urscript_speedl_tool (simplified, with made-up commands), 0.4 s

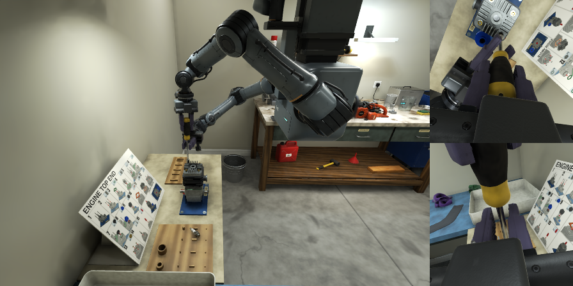R -126 466 865, -19 0 -98, -98 0 19, 20. L -125 379 877, -2 100 -9, -94 -5 -33, 30. Base. Camera 772, 0 46 89, 100 0 0

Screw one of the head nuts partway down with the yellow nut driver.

right: speedl(in_tool([0.000, 0.000, 0.000, 0.00, 0.00, 0.00]), a=5)
right: rq_move(200)
left: speedl(in_tool([0.020, 0.013, 0.007, 0.01, -0.15, 1.87]), a=5)
left: rq_move(206)
set_base([0.000, 0.000, 0.000])
